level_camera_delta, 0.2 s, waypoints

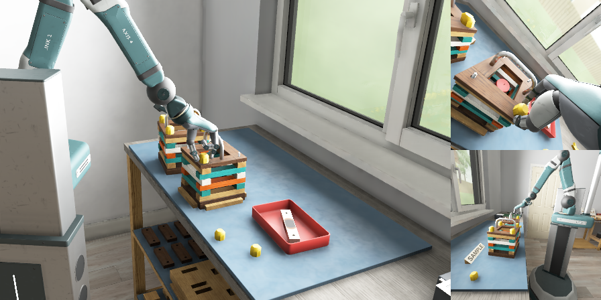R -43 538 1251, 7 100 -6, 93 -5 38, 16, tips 15 24 124, 15 66 125, 6 43 74. Base. Camera 714, 1 38 92, 100 -3 0

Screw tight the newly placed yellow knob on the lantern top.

R500500501472461483484t500510500i500497500m500500500 B500500500
